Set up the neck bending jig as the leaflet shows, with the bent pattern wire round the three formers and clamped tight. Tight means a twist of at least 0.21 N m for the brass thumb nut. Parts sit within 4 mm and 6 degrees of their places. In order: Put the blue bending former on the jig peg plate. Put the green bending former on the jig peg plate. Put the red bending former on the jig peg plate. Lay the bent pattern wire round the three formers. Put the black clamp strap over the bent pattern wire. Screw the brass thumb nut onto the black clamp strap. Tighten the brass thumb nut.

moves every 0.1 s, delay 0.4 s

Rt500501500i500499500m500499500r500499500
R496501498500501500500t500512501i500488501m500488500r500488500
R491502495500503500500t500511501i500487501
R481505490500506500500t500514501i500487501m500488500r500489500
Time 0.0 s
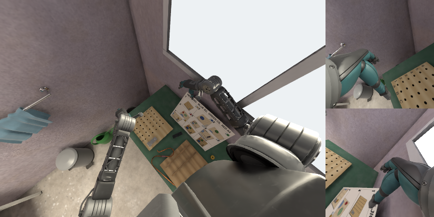C569 R540664340500600499433501574096t515488623i521606624m504606625r487607622e611635255 L443675300500600499567499426096t515512623i521394624m504394625r487393622e435636194

R470507484500509500500t500513500i500488500m500488500r500488500
R460509479500512500500t500513500i500489500m500488500r500488500
R454510475500514500500t500502500i500501500m500497500r500494500
R453511475501514500500t500512500i500495500m500497500r500494500e471512494
R457510477501513500500t500503500i500496500m500496500e483507507
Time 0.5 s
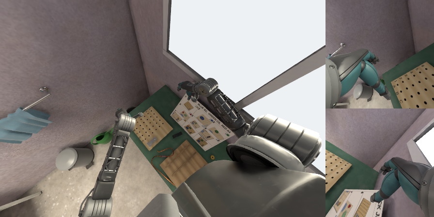C569 R530667335500600499441501581066t515507625i521586626m504588625r488589622e606639253 L443675300500600499567499426096t515512623i521394624m504394625r487393622e435636194

R468507483501510500500t501514498i500491499m500495499e488505510
R478504488500507500500t500498500i500499500m500496500e486505503
R487503493
Ri500502500
R499500500500500500500
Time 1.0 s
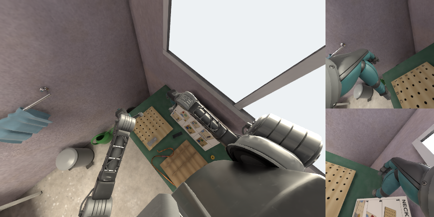C569 R511671325500600500459500591049t515516624i521579626m504582625r488581622e593645252 L443675300500600499567499426096t515512623i521394624m504394625r487393622e435636194

hold
hold
B498500500
B492500502
B483500504
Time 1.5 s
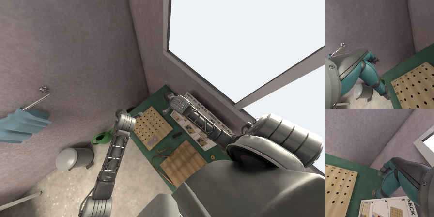C569 R508672323500600500462500593052t515513625i521580625m504580625r488581622e590646251 L443675300500600499567499426096t515512623i521394624m504394625r487393622e435636194

B474500506
B466500507
B459500509
B452501510
B446502512
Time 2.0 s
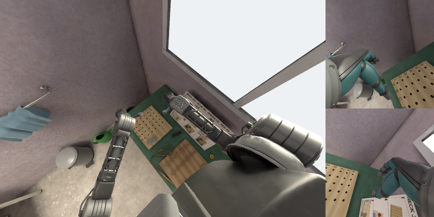C569 R508672323500600500462500593052t515513625i521580625m504580625r488581622e589646252 L442675300500600499567499426096t515512623i521394624m504394625r487393622e434636195

B440502513
B435502514
B431503515
B428504516
B426505516
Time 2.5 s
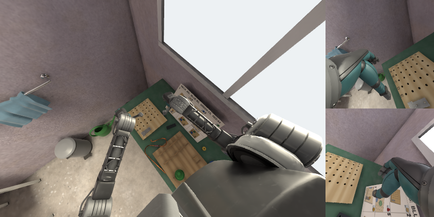C569 R508672323500600500462500593052t515513625i521580625m504580625r488581622e590646251 L442675300500600499567499426096t515512623i521394624m504394625r487393622e435636194

R501500500 B426506516
B426507516
B427508516
B429508516
B432508515
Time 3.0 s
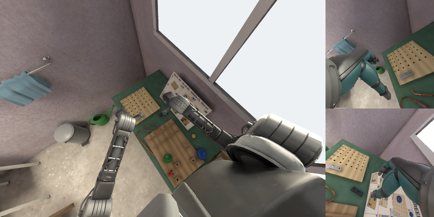C569 R508672323500600500462500593052t515513625i521580625m504580625r488581622e588646254 L443675300500600499567499426096t515512623i521394624m504394625r487393622e433636197

B437509514
B442509513
B447509512
B454508510
B461507509
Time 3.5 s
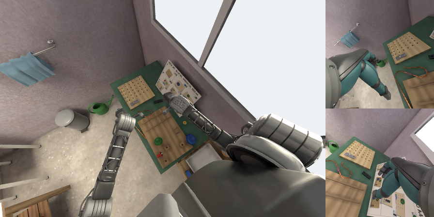C569 R508672323500600500462500593052t515513625i521580625m504580625r488581622e589645254 L443675300500600499567499426096t515512623i521394624m504394625r487393622e434636197

B469506507
B477504505
B485503503
hold
hold
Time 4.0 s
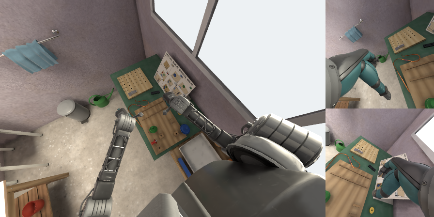C569 R508672323500600500462500593052t515513625i521580625m504580625r488581622e590645251 L443675300500600499567499426096t515512623i521394624m504394625r487393622e435636194

hold
hold
hold
hold
hold
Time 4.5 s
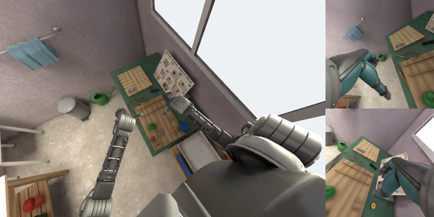C569 R508671323500600500462500593052t515513625i521580625m504580625r488581622e590646251 L443675300500600499567499426096t515512623i521394624m504394625r487393622e435636194

Ri500501500m500501500
Rt500495500i501507501m500504500r500495499
Rt500486501i501512502m501512501r500480490
Rt500479500i502520500m502520501r502462468
Rt500480498i502518498m502521500r503466453
Rm501515498r502482460
Rm501507499
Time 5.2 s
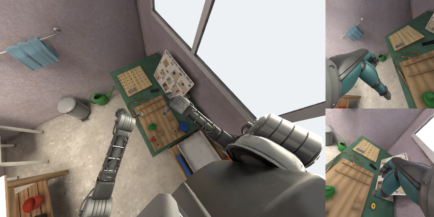C569 R508672323500600500462500593063t515508625i522587627m504585626r487573619e590646251 L443675300500600499567499426096t515512623i521394624m504394625r487393622e435636194

Ri500502499r500499493
Rr500500495
R502502499500501500500t500514501i500490501m500489500
R505505498499503501500t500515501i500489500m500488500e507498499
R510510494498506502500t500514501m500489500e515495499
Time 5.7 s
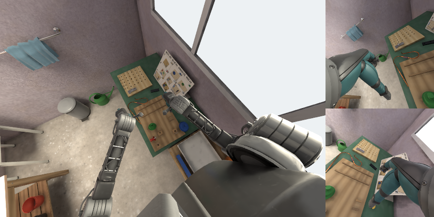C569 R508672323500600500462500593096t515489623i524605625m506606625r490540570e590646251 L443675300500600499567499426096t515512623i521394624m504394625r487393622e435636194

R517517491497509503500t500511500i500491499m500488500e519493490
R523524487496513503500t500511500i500488500m500488500e516491476
R528529484495516504500t500505500m500488500e519489473
R530531483495517505500t500504500i500495500m500495500e523486477
R532532484495518505500t500501500e520486476
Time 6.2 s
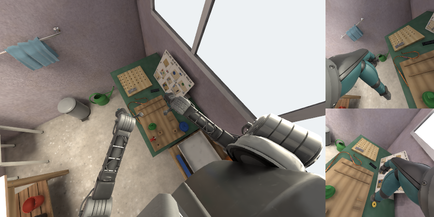C569 R511674322498600498468501595074t515504625i523592625m507594626r490540566e595644249 L443675300500600499567499426096t515512623i521394624m504394625r487393622e435636194

R531531483495518505500t501511499i500495500m500496499r500501498e520484480
R530532482495518504500t500501500i500499500m500498500r500501500e518485481
R532532483495517504500t501510499i500494500m500493499r500500498e517485484
R531532483495518505500t500496500i500502500m500501500r500500501e514486484
R531531483495518505500e514486487
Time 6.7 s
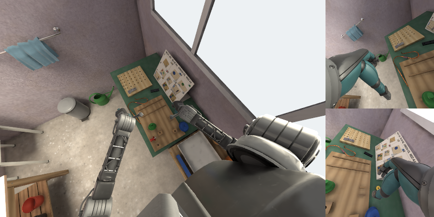C569 R525689314488599491496508600054t515512625i523581625m506582626r490540566e605637237 L443675300500600499567499426096t515512623i521394624m504394625r487393622e435636194

R531531483495518505500e513487490
R529532484495516504500e507489488
R526532485496514504500e505492493
R519531488497512503500e505496500
R514528493498508502500
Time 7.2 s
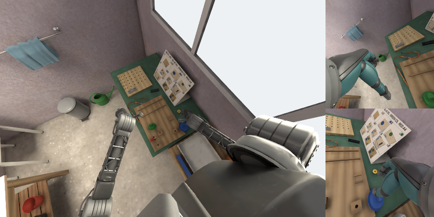C569 R540705305477597488527518595050t515515624i523580625m506580625r490541566e613629230 L443675300500600499567499426096t515512623i521394624m504394625r487393622e435636194

R507523496499504501500
R502515498
R500508500
R500503501500500500500
hold
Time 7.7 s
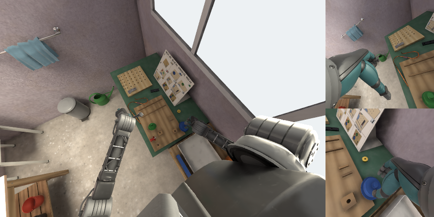C569 R551721299469594488544525586051t515514624i523580625m506580625r490541566e614628228 L443675300500600499567499426096t515512623i521394624m504394625r487393622e435636194

hold
hold
hold
hold
hold
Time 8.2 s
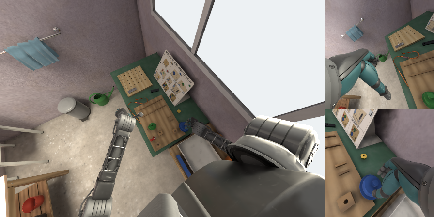C569 R551724298469594488545526586051t515514624i523580625m506580625r490541566e613629228 L443675300500600499567499426096t515512623i521394624m504394625r487393622e435636194

R500501503499500500500t500505500i500495500m500495500
R499503505498500501500
R498508505t500505500i500495500m500495500
R496512502t500504500i500495500m500495500
R495513500499500500500t500504500i500495500m500495500
R496509499i500495500m500495500
R499505499t499504500i500495500m500495500
Rt499504500i500495500m500496500
Rt500504500i500495500m500495500
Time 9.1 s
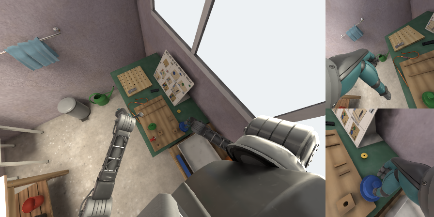C569 R550728300468594486545528585039t515520624i523573625m506573625r490541566e611631231 L443675300500600499567499426096t515512623i521394624m504394625r487393622e435636194

Rt500504500i500495500m500495500
Rt500504500i500495500m500495500
Rt500505500i500495500m500495500
Rt500505500i500495500m500495500
Rt500505500i500495500m499500500
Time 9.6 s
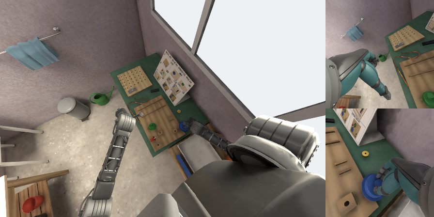C569 R549730300468594486545528585026t515525624i523566625m506566625r490541566e610632231 L443675300500600499567499426096t515512623i521394624m504394625r487393622e435636194

Rt500499500i500495500m500501500
hold
Rt501509497i500497498m500494498r500500499
Rt502517495i499495497m500492497r500500497
Rt501513497i499498499m500495498
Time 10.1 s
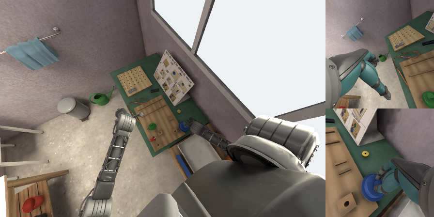C569 R549730300468594486545528585016t515529625i524559626m506562626r490541566e610632231 L443675300500600499567499426096t515512623i521394624m504394625r487393622e435636194

Rt501512497i499497499m500494498r500500497
Rt501514496i499495498m499492497r500500497
R500496500
R500491500r500500497
R500482501r500501497e509493500
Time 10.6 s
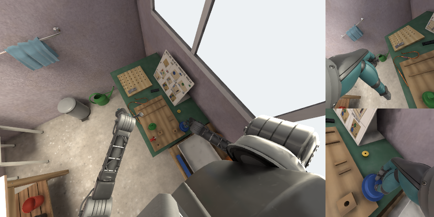C569 R549730300468594486545528585013t516531624i523557625m506562625r490541563e610632231 L443675300500600499567499426096t515512623i521394624m504394625r487393622e435636194

R500474501e512490499
R500464501t500515496m500491497r500501497e514488497
R498459502t500517495i499494498m500490496r500501498e512489497
R489465508501500498500t501518494i499493498m500489495r500501498e502500502
R479476517502500495500t501519493m500488494r500501499
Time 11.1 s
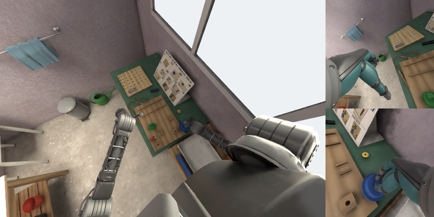C569 R549723300468594486545528585012t516532624i524556625m506562625r490542558e613630230 L443675300500600499567499426096t515512623i521394624m504394625r487393622e435636194

R466487527503501493500
R460494533503501492500
R456498535503502491500e458533538
R456499535503502491500e460527548
R457499536504502491500e457522546
